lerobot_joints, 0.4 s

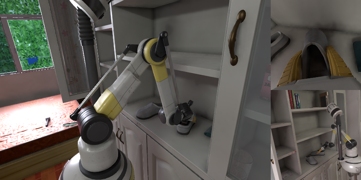R joints -31 47 164 39 53 132, 504 433 47, 26 74 -62, 92 -38 -6, 77. Torso joints 393. Camera 245 -497 603, -9 94 -34, 100 7 -6
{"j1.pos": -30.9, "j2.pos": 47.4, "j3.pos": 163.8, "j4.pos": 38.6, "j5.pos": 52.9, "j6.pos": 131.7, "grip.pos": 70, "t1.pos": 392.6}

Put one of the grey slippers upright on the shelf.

{"j1.pos": -30.9, "j2.pos": 47.4, "j3.pos": 163.6, "j4.pos": 38.7, "j5.pos": 53.5, "j6.pos": 131.9, "grip.pos": 58, "t1.pos": 392.5}
